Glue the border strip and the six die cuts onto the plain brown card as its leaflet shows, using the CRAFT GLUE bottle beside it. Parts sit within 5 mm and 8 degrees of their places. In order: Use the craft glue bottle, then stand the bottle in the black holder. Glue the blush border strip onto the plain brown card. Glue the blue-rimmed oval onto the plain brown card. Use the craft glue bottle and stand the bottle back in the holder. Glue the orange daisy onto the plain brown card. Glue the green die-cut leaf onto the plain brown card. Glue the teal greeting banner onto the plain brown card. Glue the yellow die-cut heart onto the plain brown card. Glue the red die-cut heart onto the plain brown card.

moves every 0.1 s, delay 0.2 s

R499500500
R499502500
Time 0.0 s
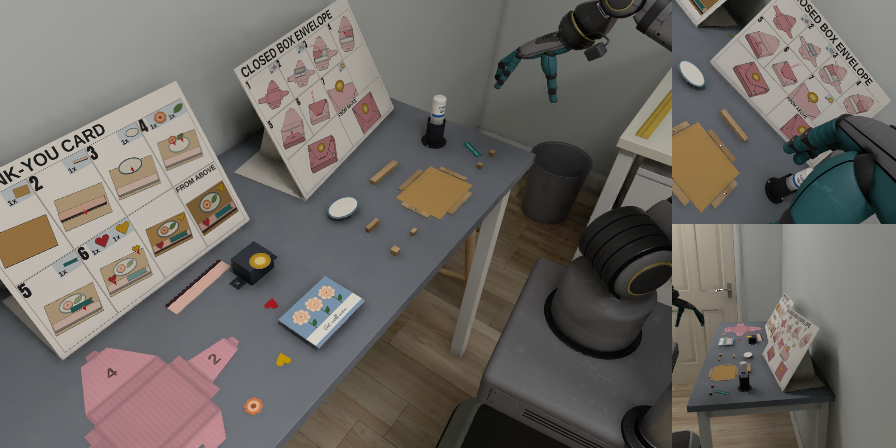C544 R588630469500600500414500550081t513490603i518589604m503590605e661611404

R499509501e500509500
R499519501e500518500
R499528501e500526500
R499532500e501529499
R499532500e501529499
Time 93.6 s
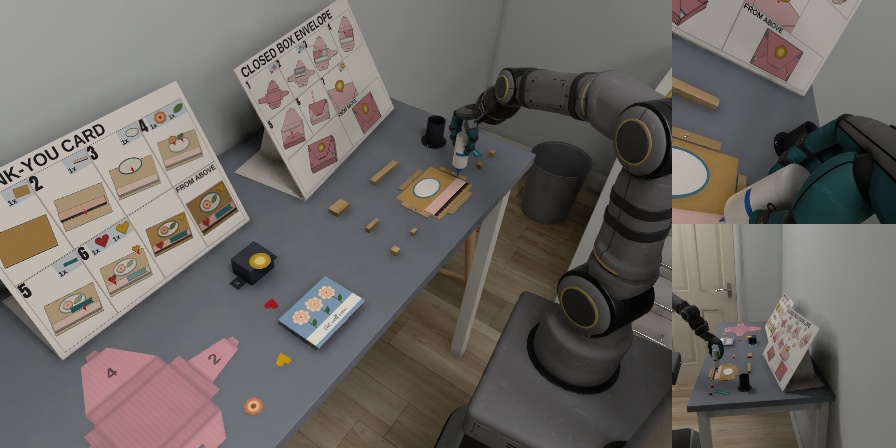C544 R568669481500600501462499592025t513519604i517556605m503556605e603598387

hold
R500505501
R500509501
R500511501
R499508500
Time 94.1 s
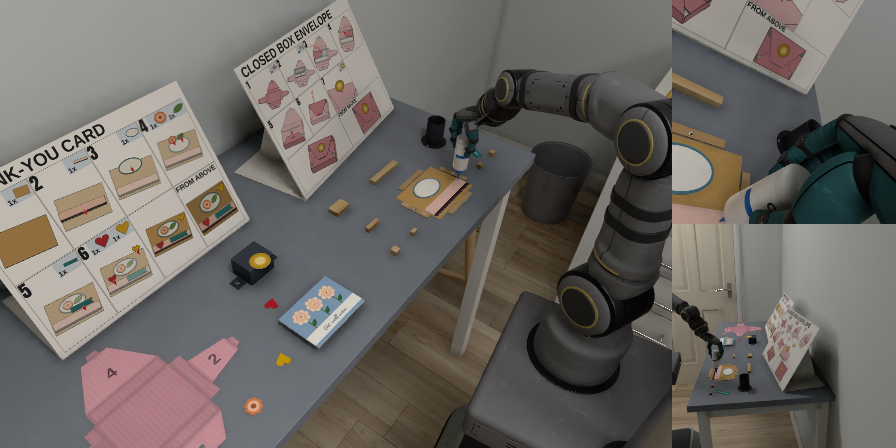C544 R568669480500600500461500592025t513519604i517556605m503556605e603598386

R496505496
R492502491
R489501488
R487500486
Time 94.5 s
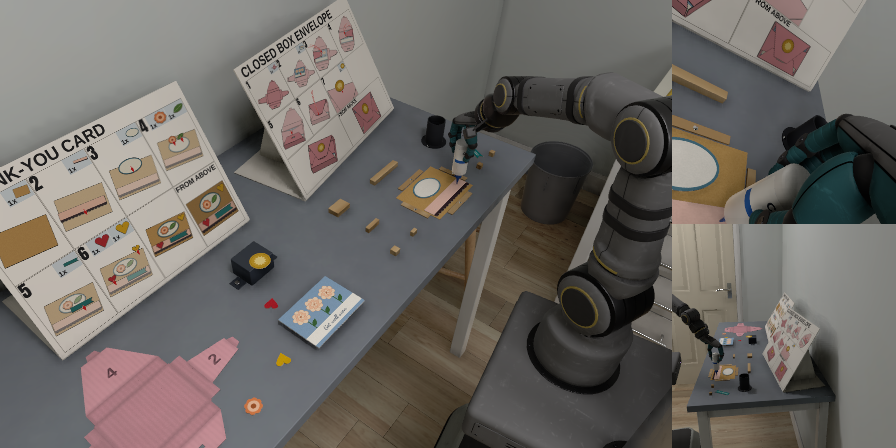C544 R568672480500600500462500592025t513519604i517556605m503556605e602598387

R487500486t500507499
R488498486
R489495487
R490491488
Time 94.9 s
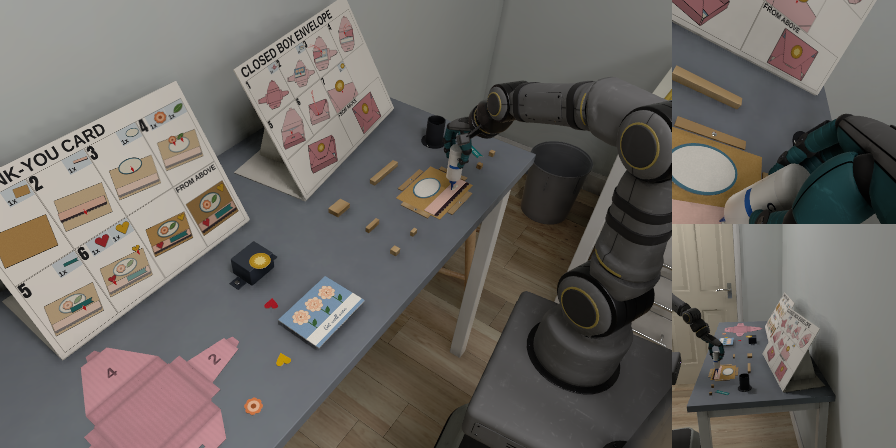C544 R564673475500600500462500592025t513519604i517556605m503556605e603597384

R485492484
R481495479
R480498478
R484499482
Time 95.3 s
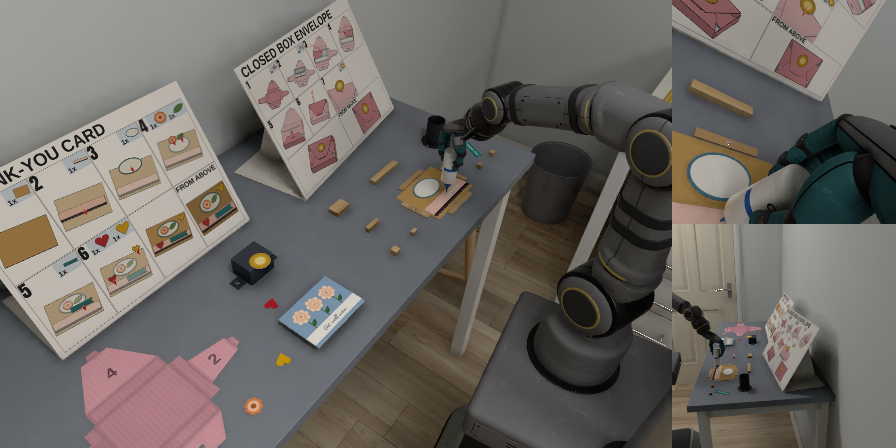C544 R560671471500600500462500592025t513519604i517556605m503556605e605597381

R490502489
R495505495
R498507498
R499507500
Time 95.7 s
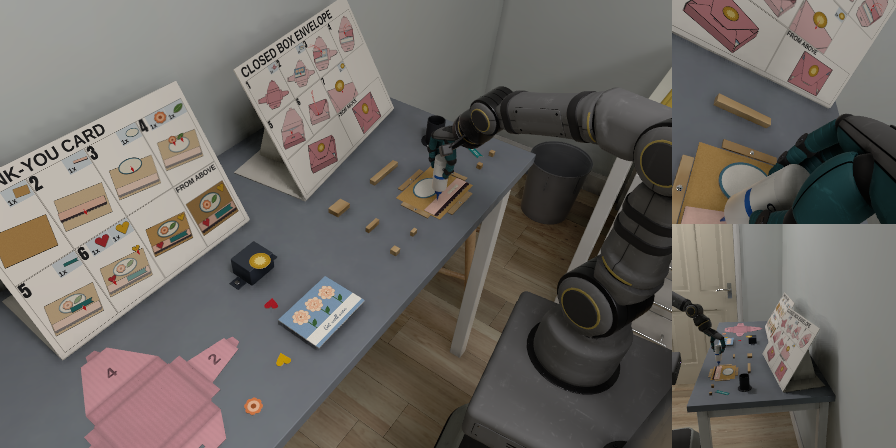C544 R555670464500600500462500592025t513519604i517556605m503556605e606597378

hold
R500501501
R499495505
R497491511
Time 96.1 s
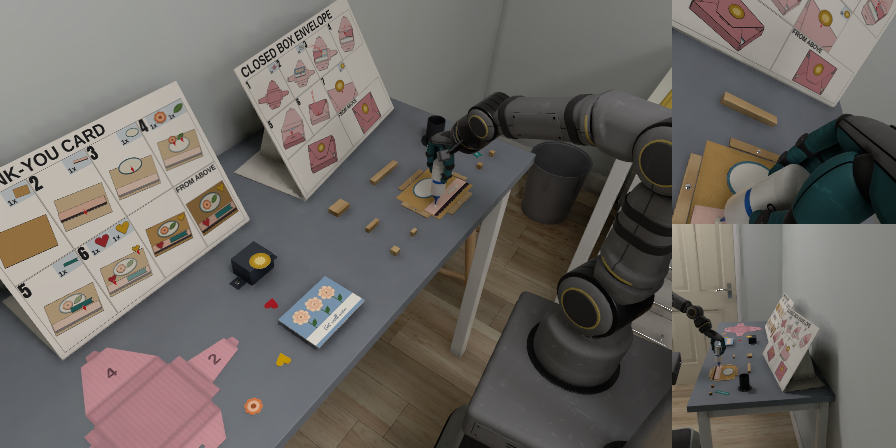C544 R554672463500600500462500592025t513519604i517556605m503556605e606597378

R493492522
R489495531
R489498532
R491500526
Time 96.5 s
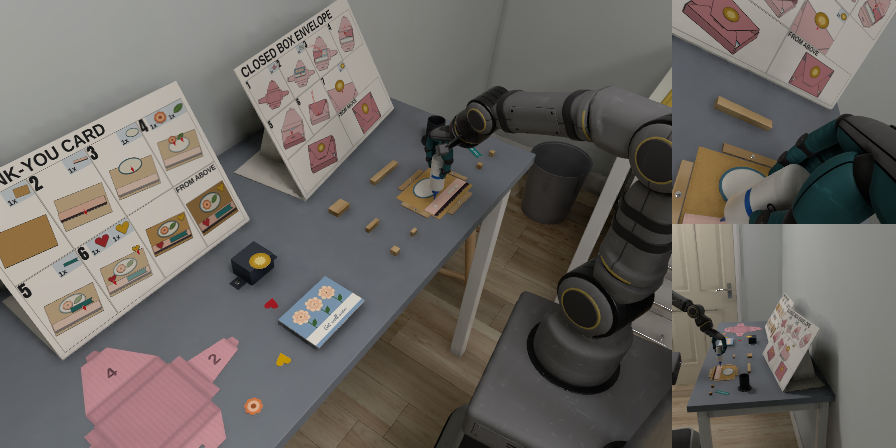C544 R553670466500600500462500592025t513519604i517556605m503556605e604597380

R495503516
R498505508
R499507503
R500506501
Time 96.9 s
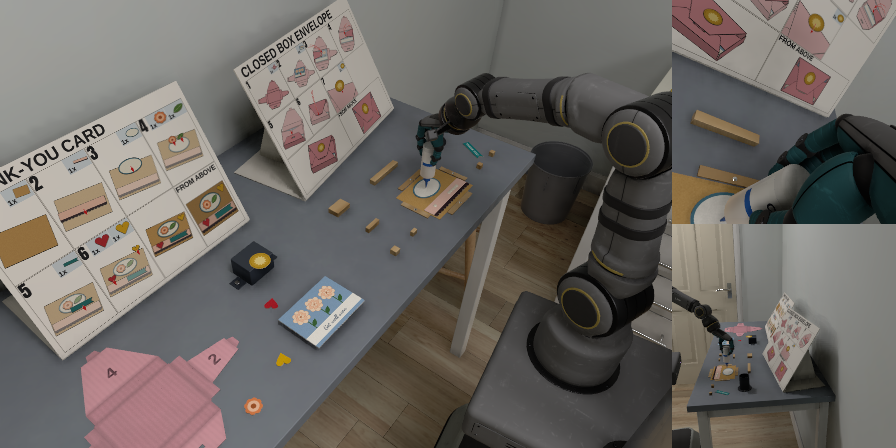C544 R550670475500600500461500592025t513519604i517556605m503556605e600598388

R500504500
R500501501
R503495505
R507491511
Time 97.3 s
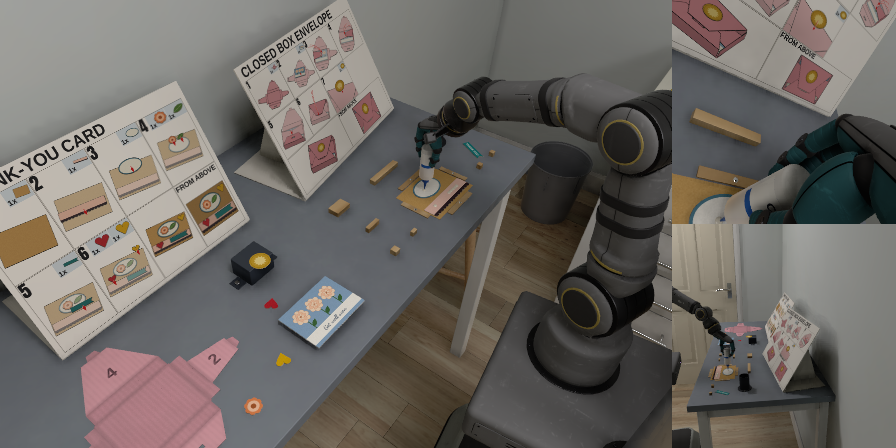C544 R550672476500600500461500592025t513519604i517556605m503556605e599598389

R511491516
R513496518
R510501514t499507499m501497499
R505505508
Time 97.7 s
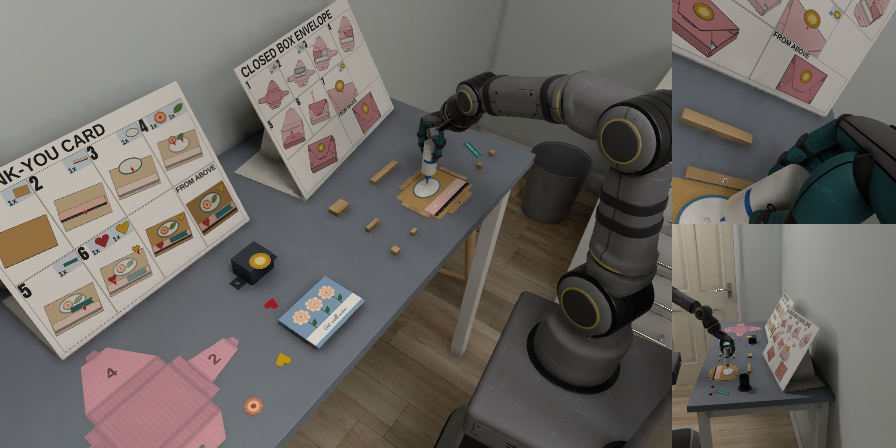C544 R552670479500600500461500592025t513519604i517556605m503556605e599598390

R501506503
R500506501
R500504500
R500501501
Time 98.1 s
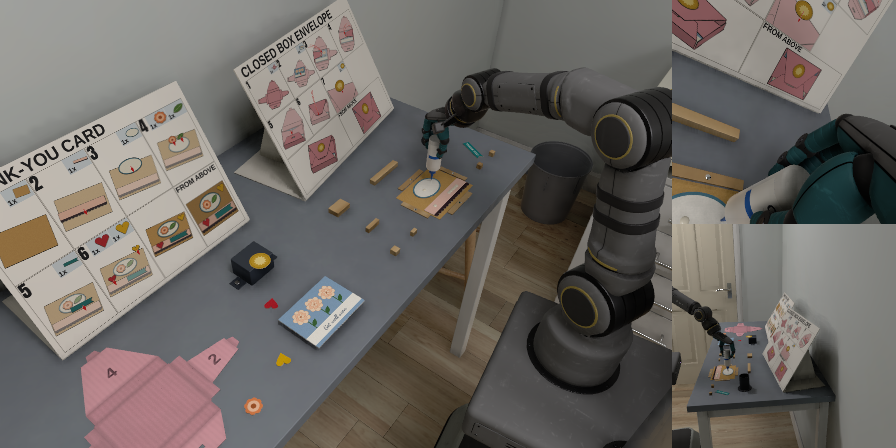C544 R554671482500600500461500592025t512519604i517556605m504557605e598599392

R502496509
R504492518
R507493526
R507497528t501508499
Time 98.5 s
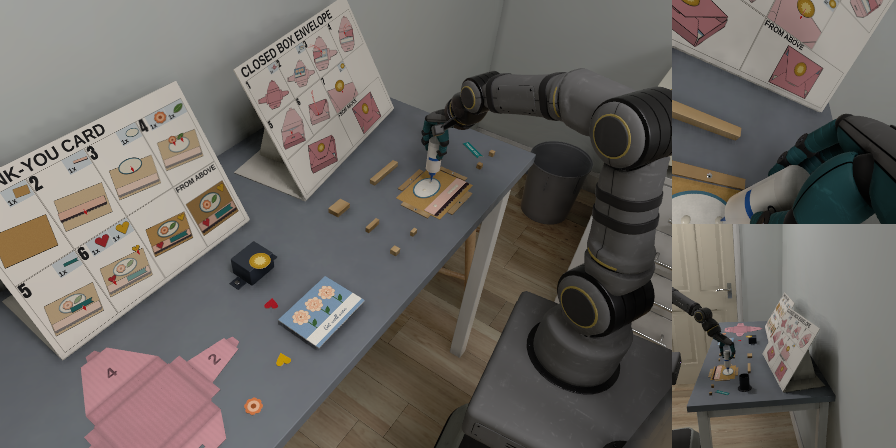C544 R554672483500600500461500592025t512519604i517556605m504557605e598599393

R505502521
R502506511
R501507504
R500506501
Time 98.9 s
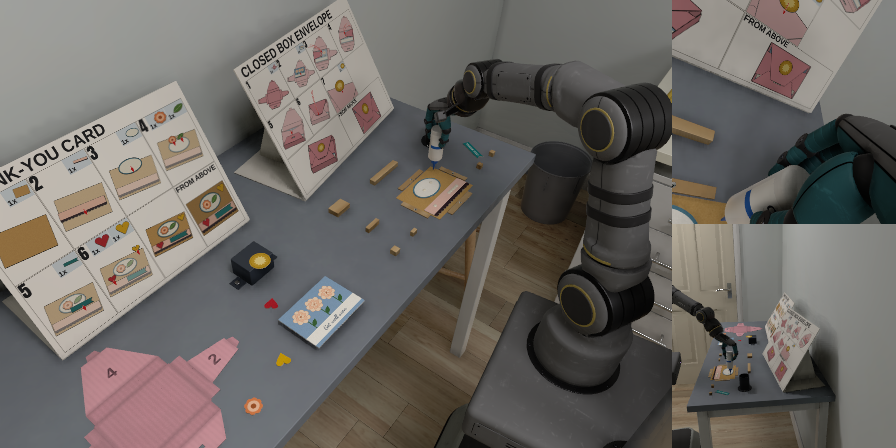C544 R556671491500600500461500592025t512519605i517556605m504557605e596601399

R500504500
R500501500
R500495500t502508498
R500489500
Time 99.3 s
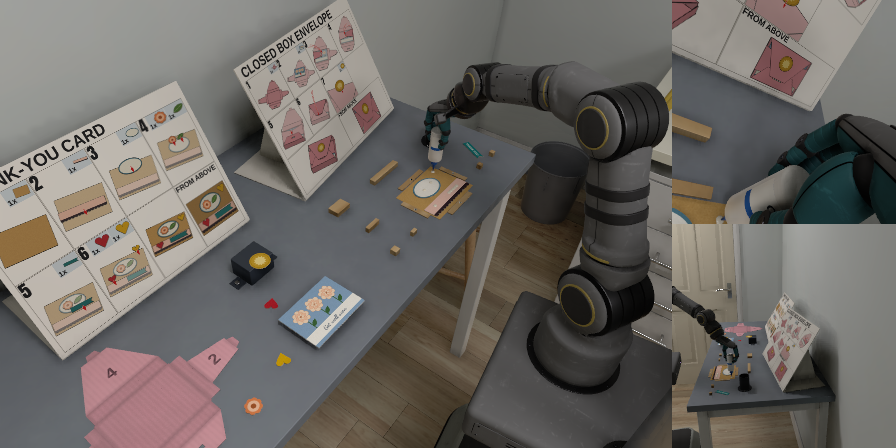C544 R556673492500600500461500592025t512519605i517556605m504557605e596601400

R500489500
hold
hold
hold
